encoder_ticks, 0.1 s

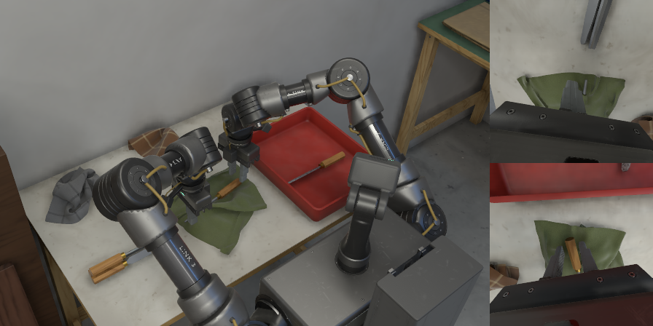R joints 130 6 -119 91 -65 39 74, 529 -79 48, 0 0 -100, -99 -16 0, 29. L joints 134 15 -115 110 -63 35 93, 464 115 52, 0 0 -100, 100 -2 0, 0. Torso joints 454. Base. Camera -388 659 1212, 56 -46 -69, -61 -79 3
3526,2117,695,3083,1306,2493,2892,29,3573,2220,737,3299,1328,2451,3106,0,454,0,0,2048

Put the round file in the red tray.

3510,2119,697,3093,1311,2472,2902,32,3556,2211,734,3293,1332,2436,3107,0,454,0,0,2048
